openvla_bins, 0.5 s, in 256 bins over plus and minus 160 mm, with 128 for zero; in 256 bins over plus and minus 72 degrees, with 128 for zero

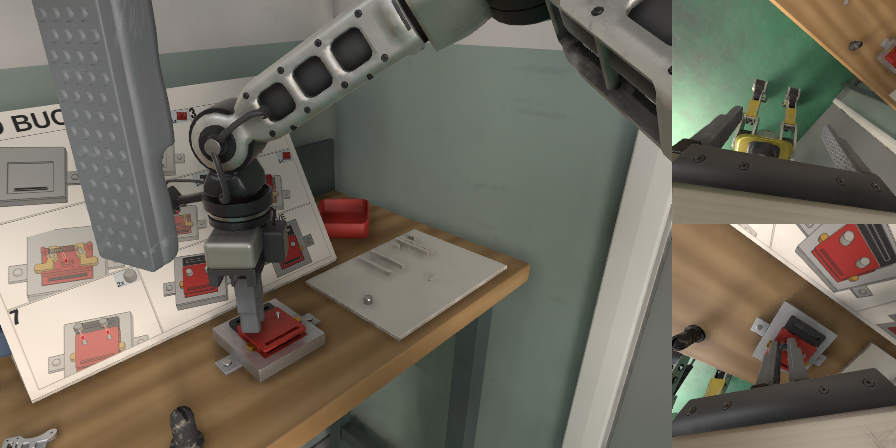R -94 104 549, 3 91 42, 5 -42 90, 11. L -79 22 75, 3 90 43, 45 -39 80, 110. Camera 369, -3 -91 -42

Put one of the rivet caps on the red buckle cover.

128 127 128 128 128 128 70 128 128 128 128 128 128 255
